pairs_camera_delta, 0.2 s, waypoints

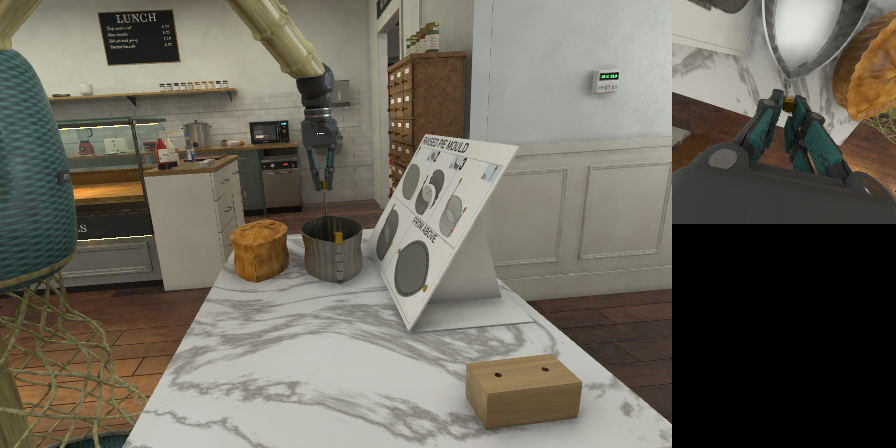R -32 -103 958, 6 95 30, -99 10 -12, 14. Camera 316, -6 -96 -26

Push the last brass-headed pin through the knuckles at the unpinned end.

position x=+1 y=+10 z=+2 rotation rx=+0.2 ry=-0.1 rz=+0.4 grip=-14
